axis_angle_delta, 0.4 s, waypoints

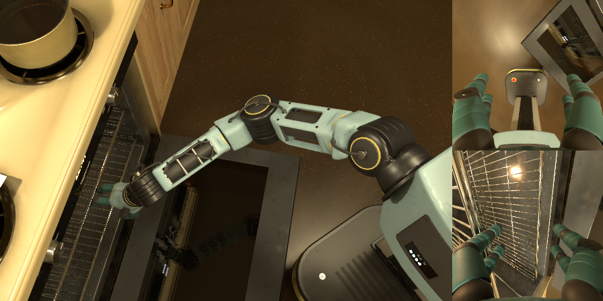R 547 -571 483, 41 -40 -82, -58 58 -57, 75, tips 19 -46 131, 19 46 131, -19 46 131, -19 -46 131. L 411 -11 838, 0 0 -100, 0 -100 0, 112, tips 19 66 131, 19 -66 131, -19 -66 131, -19 66 131. Camera 491 -107 1549, -24 -36 -90, -84 55 0

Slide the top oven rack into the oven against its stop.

right position: 0.2 -0.1 0.0; rotation: -0.78 -0.61 -0.16 0.2; gripper: 7.6; thumb: 0.0 -0.1 0.0; index: 0.0 0.0 0.0; middle: 0.0 0.1 0.0; ring: 0.0 -0.1 0.0
left position: 0.0 0.0 0.0
